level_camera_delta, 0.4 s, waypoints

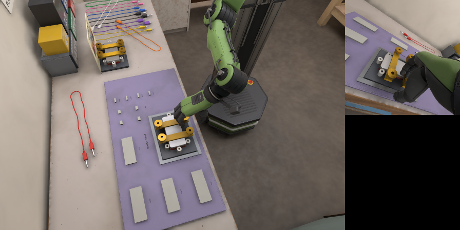R 70 651 357, 2 100 -1, -99 2 -10, 47, tips 15 16 124, 21 77 125, 4 79 125, -12 84 122. Base. Camera 728, 0 86 51, 100 -1 0

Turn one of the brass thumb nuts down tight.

R488501536502501508499t500500500i500499501m500497500r499494500 B500500500
